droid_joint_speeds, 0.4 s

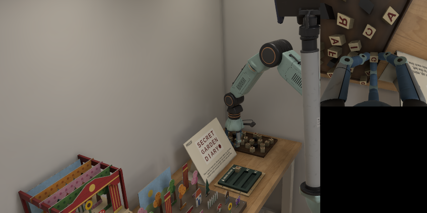R joints -12 44 93 -2 36 -96, 512 116 28, 0 0 -100, -33 94 0, 17, tips 0 -18 147, 16 11 147, -11 6 146. Torso joints 287. Base. Camera -822 1017 943, 86 -33 -39, -40 -91 -10

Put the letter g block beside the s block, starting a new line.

[0.01, -0.17, 0.09, 0.01, 0.08, -0.02, 0.99, 0.000, 0.000, 0.000, 0.000, 0.000, 0.000, 0.000, 0.000, 0.000, 0.000, 0.000, 0.000, 0.000]
